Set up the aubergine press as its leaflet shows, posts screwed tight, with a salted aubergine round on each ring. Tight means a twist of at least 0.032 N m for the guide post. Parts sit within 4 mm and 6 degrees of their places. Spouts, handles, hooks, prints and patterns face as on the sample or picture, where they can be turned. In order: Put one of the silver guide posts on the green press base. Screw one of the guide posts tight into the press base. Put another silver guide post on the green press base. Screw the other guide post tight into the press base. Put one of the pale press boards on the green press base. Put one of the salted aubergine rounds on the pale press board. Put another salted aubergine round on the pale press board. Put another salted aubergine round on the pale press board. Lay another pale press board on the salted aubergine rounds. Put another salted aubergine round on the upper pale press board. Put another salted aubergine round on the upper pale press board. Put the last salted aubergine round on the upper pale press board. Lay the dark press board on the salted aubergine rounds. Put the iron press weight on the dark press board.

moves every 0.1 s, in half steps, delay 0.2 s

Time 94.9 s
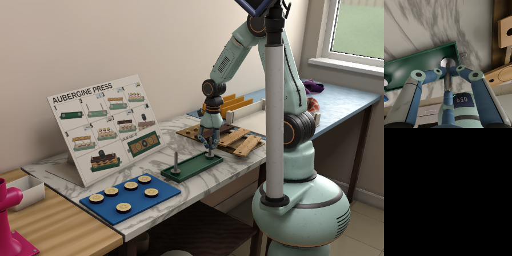C521 R528664636500600500600500495007t500489645i510505646m491506645e565532599

R500498500500542500500i481493488m514487489
Ri480494488m513484489
hold
hold
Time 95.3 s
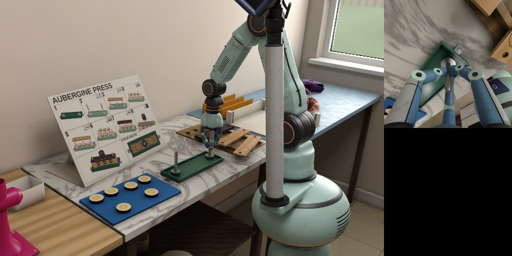C521 R528664636500600500585500448007t500489645i511503645m493509645e565532599

Ri479496488m512483489
hold
hold
R500496500
Ri479497488m511482489
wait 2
Rt500507497i489498495m507492495
Rt500501500i500499500m501500500
Rt500498500i502501500m498501500
Rt500496500i503502500m497501500
Rt500497499
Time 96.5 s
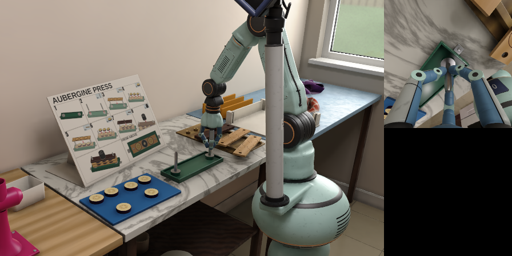C521 R528664636500600500586500448008t500488646i512503646m492509646e565532598

hold
Rt500499500i501502500m498500500
Rt500498501i501503500m497500500
R500500500500476500500m496499500
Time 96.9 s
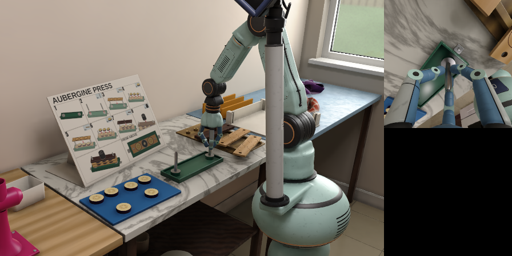C521 R528663636500600500585500448015t500485645i515505646m489510646e565531598

R500500500500432500500m497499501
R500500500501402502500i500501501
R500500500501392502500
R500500500500390500500t500499500i500501500
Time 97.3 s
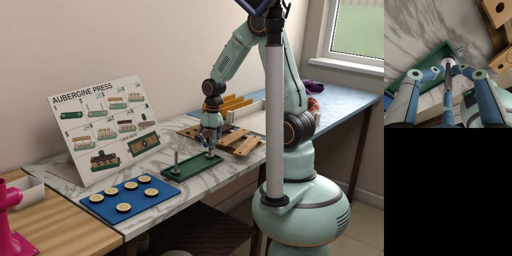C521 R528663636500600500598500479018t500483646i515508646m485509646e565531598

R500500500500390500500
R500500500500390500500
R500500500500390500500
R500500500500392500500
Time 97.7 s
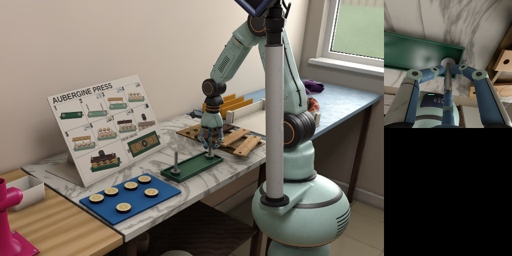C521 R528663636500600500581500559019t500482646i515509646m485509647e565531598

R500500500500392500500
R500500500500392500500
R500500500500392500500
R500500500500392500500
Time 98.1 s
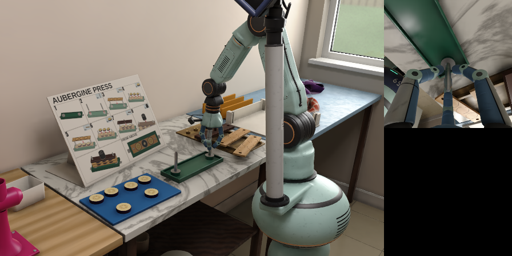C521 R528663636500600500511500599020t500482646i515509646m485509647e565531598

R500500500500392500500
R500500500500390500500
R500500500500390500500
R500500500500390500500
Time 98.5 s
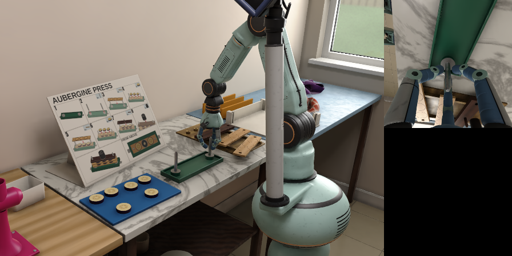C521 R528663636500600501434500575020t500482646i515509646m485509647e565531598

R500500500500390500500
R500500500500392500500
R500500500500392500500
R500500500500390500500
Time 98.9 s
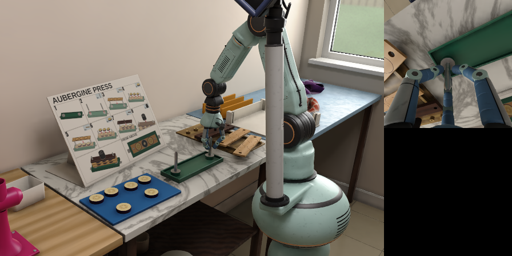C521 R528663636500600500400500501020t500482646i515509646m485509647e565531598

R500500500500390500500
R500500500500392500500
R500500500500390500500
R500500500500390500500
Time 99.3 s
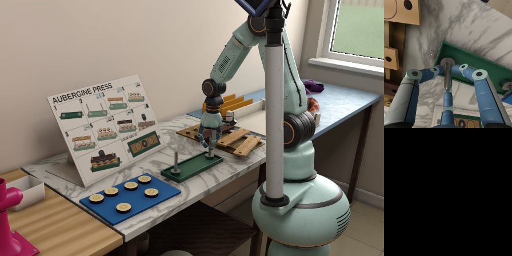C521 R528663636500600500432500427020t500482646i515509646m485509647e565531598

R500500500500390500500
R500500500501392502500t500504500i496498500m504497500
R500500500501392502500
R500500500500416500500m505497500
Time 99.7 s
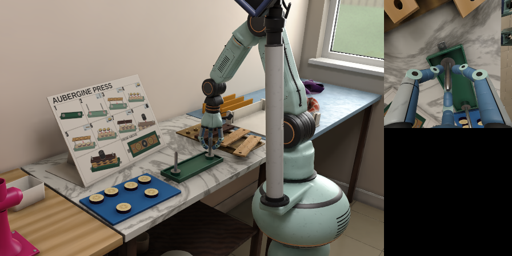C521 R528663636500600500508500400019t500482646i515509646m485509647e565531598

R500500500500460500500t500504500i496498500m505497499
R500500500500514500500t500504501i496498501m505498500
R500500500500568500500t500504500i501500500m501500499
R500502500500600500500t500504498i493496496m508496496
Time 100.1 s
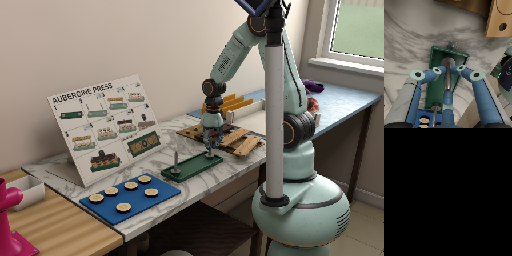C521 R528663636500600500552500415010t500487646i512507647m489506647e565531598

R500502500500608500500t500514491i480489486m519488486
R500500500500608500500t500522485i470484476m528482476
R500500500500610500500t500524483i468485474m528480474
R503498500499610498500m526479476
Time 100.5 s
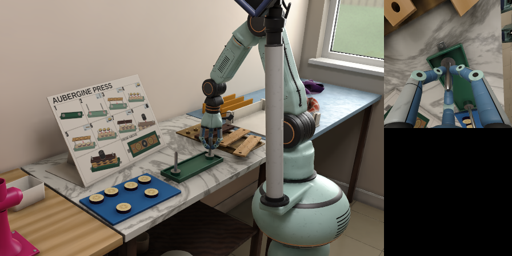C521 R527664636500600501482501402007t500488646i512504646m493507646e565531598

R503498498499608498500t500522485i466490475m523477477
R502498496500584500500i464493475m520475478
R502496496500540500500m518473479
R500496497500512500500t501522486i465496477m517471479
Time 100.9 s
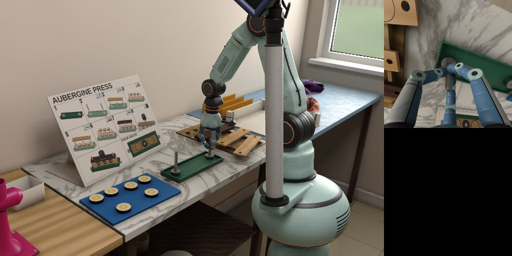C521 R528664636500600501417501445007t500490645i513499645m499511644e565532599

Rt501522485i466498477m517470477
hold
Rt500512494i481498490m513485489
Rt500501500i500499500m501500500
Rt500498500i502501500m498501500
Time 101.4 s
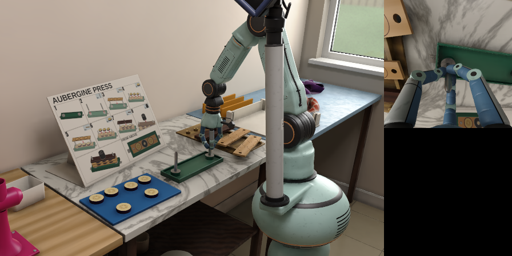C521 R528664636500600501411501454006t500489645i511498644m498511644e565532598

Rt500496500i503502500m496501500
Rt500491500i507507500m488503500
Rt500490500i507511501m486503501
Rt500494500i505509501m487500501
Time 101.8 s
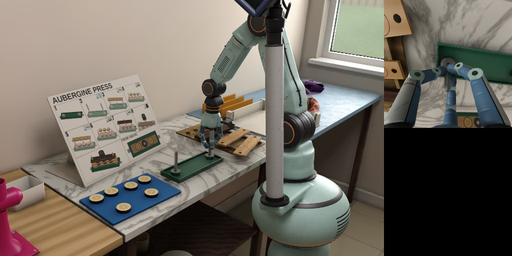C521 R528664636500600501411501454012t500485646i514499645m496513645e565531598

Rt500498500i502506501m493498501
R500492500t500500501i500503501m497497501
R500476500
R500460500
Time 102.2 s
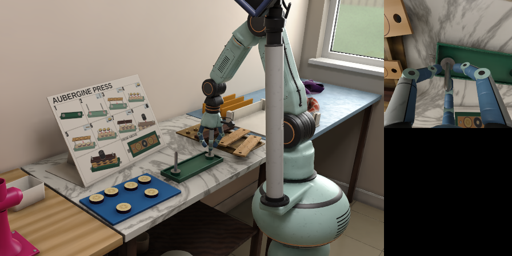C521 R528663636500600501411501454028t500478646i519509646m482513646e565531598

R500446500
R500446500
R500458500
R500476500m499499500
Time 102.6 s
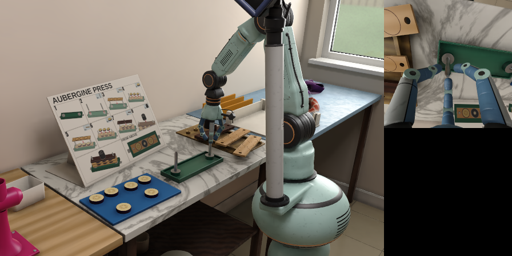C521 R528654636500600501411501454028t500478647i519510647m482512647e570529594

R500490500
hold
hold
hold
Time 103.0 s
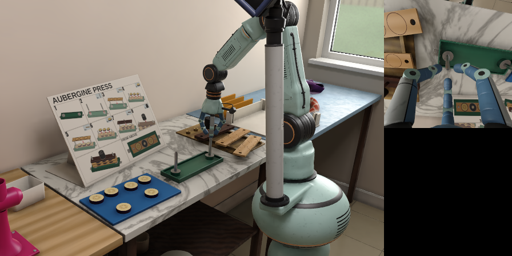C521 R528649636500600501411501454028t500478647i519510647m481511647e573527590

hold
R500502500
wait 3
Rt500497501i502502501m498502501
Rt500483505i515509505m485509505
Rt500464505i533520505m467520505
Rt500452501i544526500m456526500
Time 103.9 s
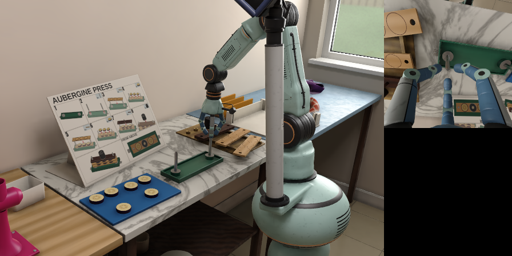C521 R528649636500600501411501454031t500476647i520511647m480511647e573527590

Rt500459496i538522495m462522495
Rt500474494
Rt500487496
hold
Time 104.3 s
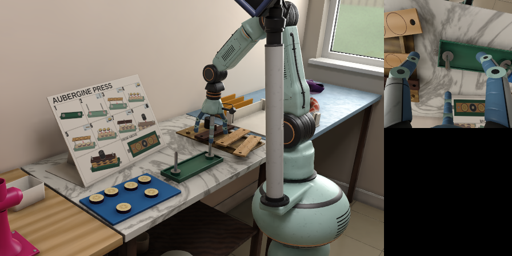C521 R528649636500600501411501454133t500425649i564537649m436537649e573527590

hold
Rt500501500
R501492502t500514500i490494500m510494500
R504474502501502502500t500513500
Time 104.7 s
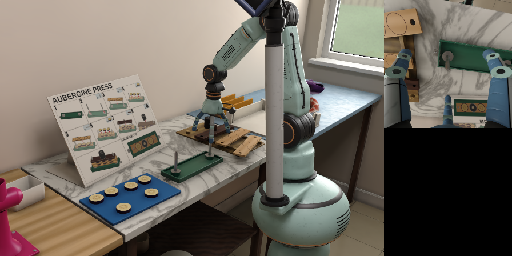C521 R528649636500600501411501454142t500417647i570541647m430541647e573527590

R516468511506510508500t500511500i490495500m510494500
R536478523515522513500t500507499i491495499m509495499
R553488535519532518500t500506500i490495500m510495500
R564496544520540520500t500505500i490494500m510494500
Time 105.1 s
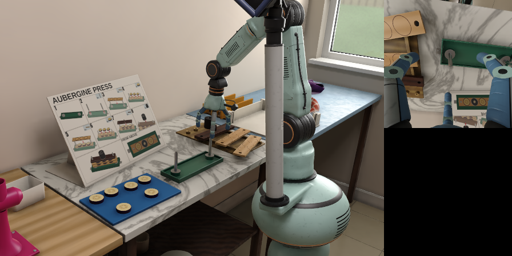C521 R530644638496600504409499459122t500431647i559534647m441534647e577526587

R572500550516544518500t500506500i496497500m504497500
R576500555511546514500t500507500i497498500m503498500
R577500557506550511500t500501500i497498500m503498500
R577500557502550506500t500507501i484491499m517491499
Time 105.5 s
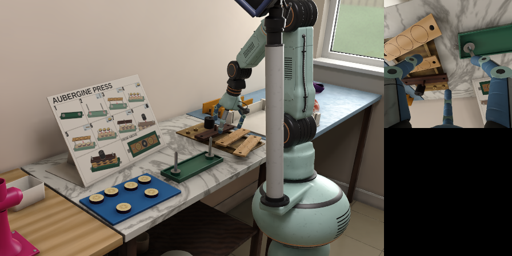C521 R545643648486597520401488488102t500438647i550529647m450529647e584524579

R578506558500548503500t500503500i499500500m501500500
R577514559498548504500t500506500i496498500m504498500
R562534548497540502500t500500499i507504500m492504500
R542564531498528501500
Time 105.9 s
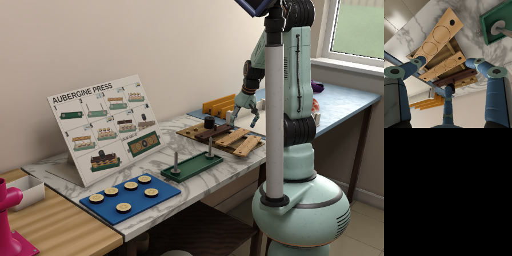C521 R562644661489596525405483524087t500444647i543525647m458525647e583524581

R519572515500514500500
R508558507
R504536502502502499500
R502516499
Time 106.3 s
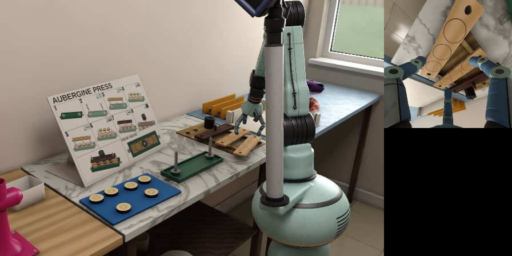C521 R570657667492596526411482541095t500444646i547527647m452527647e580527595

hold
hold
hold
hold
R498506501490500497500
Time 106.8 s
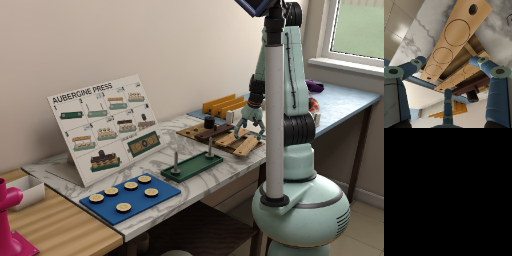C521 R570660667493596527411482542095t500444646i548528647m452528647e579529600

R497516502482500496500
R498524504477500493500
R498528504474498492500
R498532504474500492500
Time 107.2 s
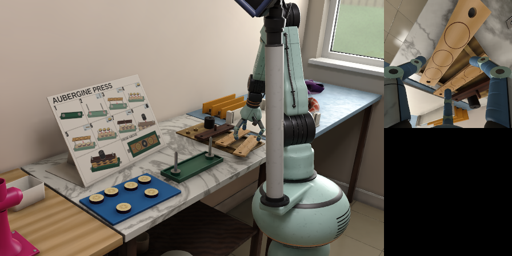C521 R570662667495598518411488543095t500444646i548528647m452528647e578530603

R498536501479500493500
R498536501488500497500
R500534500
R500520500
